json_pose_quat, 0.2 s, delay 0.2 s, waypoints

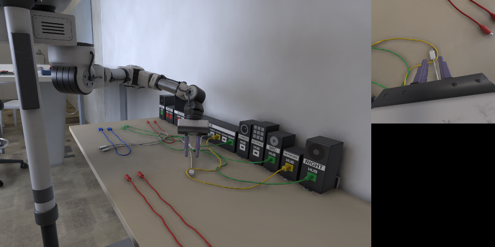R 571 -210 65, -29 -41 -86, -82 57 1, 27. Base. Camera 120 -846 380, 53 81 -25, 84 -54 4
{"arm": {"position": [0.571, -0.210, 0.065], "rotation": [0.232, 0.446, -0.856, 0.117], "gripper": 0.027}, "base": [0.000, 0.000, 0.000]}

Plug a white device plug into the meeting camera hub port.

{"arm": {"position": [0.568, -0.220, 0.058]}, "base": [-0.001, 0.000, 0.000]}
